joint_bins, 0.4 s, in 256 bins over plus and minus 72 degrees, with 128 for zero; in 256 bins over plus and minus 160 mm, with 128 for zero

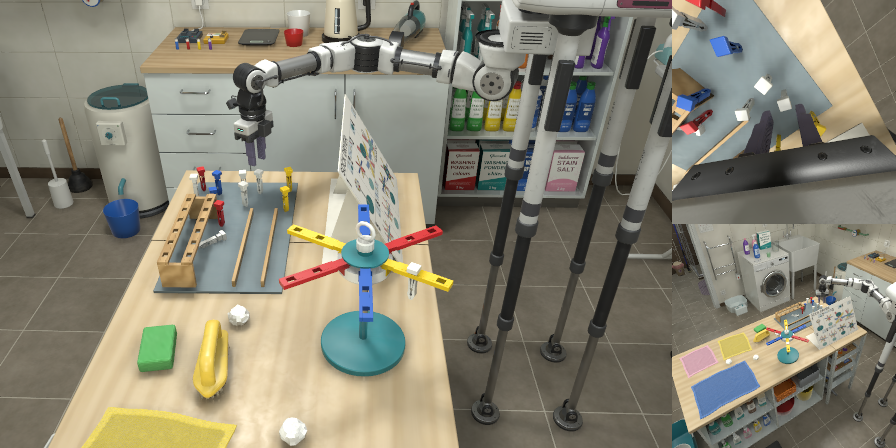R joints 15 95 -91 64 -86 91 70, 861 186 981, 0 0 -100, -37 -93 0, 33. Torso joints 685. Base. Camera 447 1568 1741, 12 -82 -57, -99 -14 -1

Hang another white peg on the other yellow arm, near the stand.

128 127 127 129 127 127 125 76 128 128 128 128
